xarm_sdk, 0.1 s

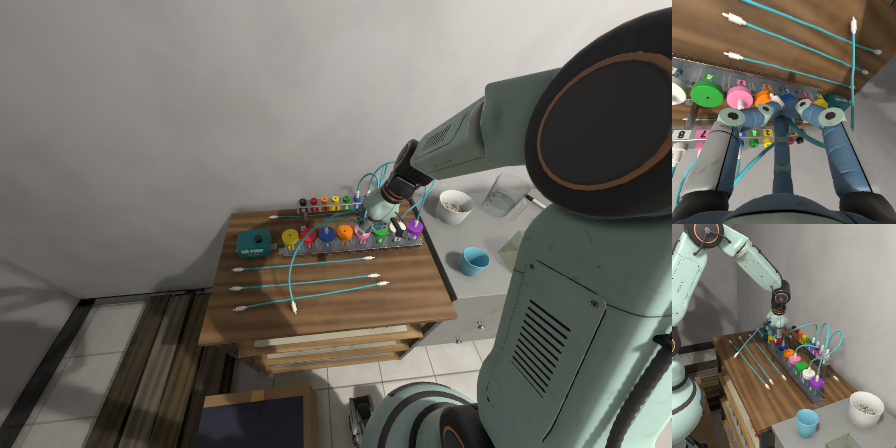R 455 82 1036, 12 35 -93, 14 92 36, 5, tips 0 -13 146, 9 2 144, -9 2 144. Base. Head -6 50. Camera 47 202 1552, 64 -7 -77, -11 -99 0
arm.set_servo_cartesian([455.2, 81.7, 1035.9, 158.9, 3.5, 169.9])
arm.set_gripper_position(28)
arm.move_thumb(0.0, -12.7, 146.0)
arm.move_index(9.0, 1.7, 143.6)
arm.move_middle(-8.9, 1.5, 143.7)
base.move(0.0, 0.0, 0.0)
head.move(-6.0, 50.0)

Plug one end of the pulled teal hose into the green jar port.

arm.set_servo_cartesian([481.6, 42.8, 1006.7, 155.5, 4.0, 161.6])
arm.set_gripper_position(0)
arm.move_thumb(0.0, -10.7, 145.1)
arm.move_index(-4.6, -1.1, 135.6)
arm.move_middle(4.7, -1.1, 135.6)
base.move(-0.1, 0.0, 0.0)
